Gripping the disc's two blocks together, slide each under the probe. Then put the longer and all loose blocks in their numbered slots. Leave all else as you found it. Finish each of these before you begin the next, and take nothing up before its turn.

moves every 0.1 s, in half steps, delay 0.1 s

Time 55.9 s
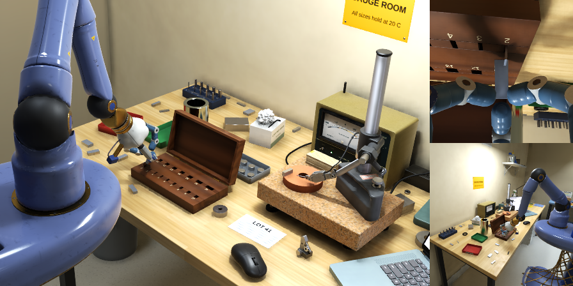C529 R464718630545579543460474588009t500486633i513507633m493504630e420590592

R518492509504500499500
R529492505514504503500
R538496496526506507500
R543498493532506508500
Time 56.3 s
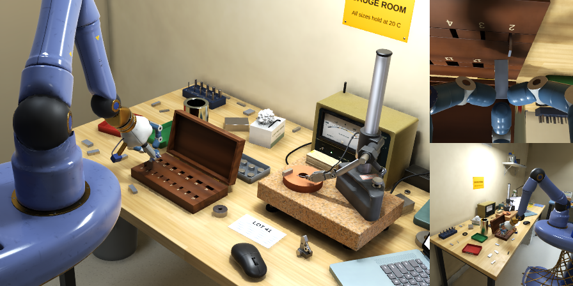C529 R467717631545577546462470587009t500486633i513507633m493504630e424590591

R541498492532506508500
R529504493524506508500
R518510495516502506500
R511508498508500502500
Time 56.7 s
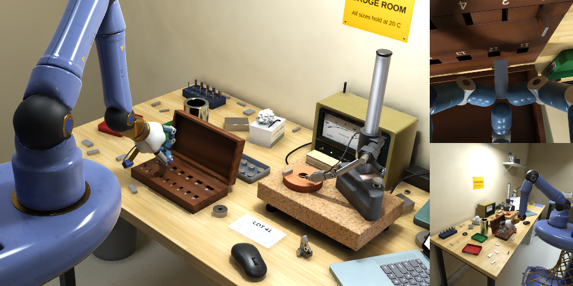C529 R475717630543568559468451581009t500486633i513507633m493504630e439593591

hold
hold
hold
R498498497506504501500
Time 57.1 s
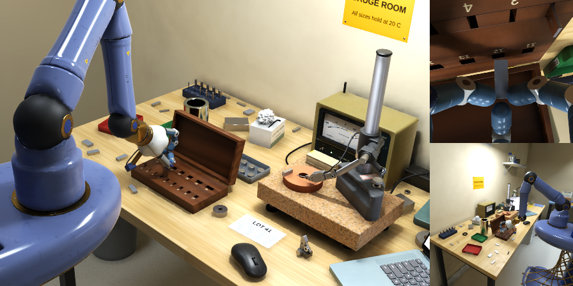C529 R477718630543566561469447579009t500486633i513507633m493504630e442595592

R494498494509506503500
R496502493508504502500
R501504497i496495496
R504504502
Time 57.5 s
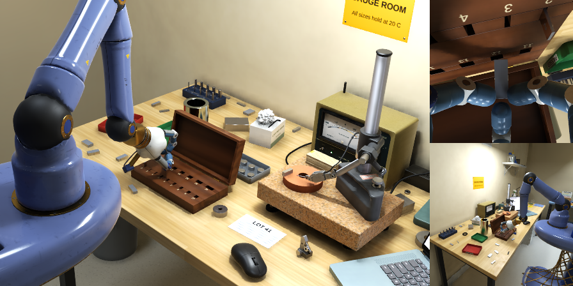C529 R476718629544564563472443577009t500486633i513507633m493504630e443597592

R505504504
R508504504
R508502502
R507502500
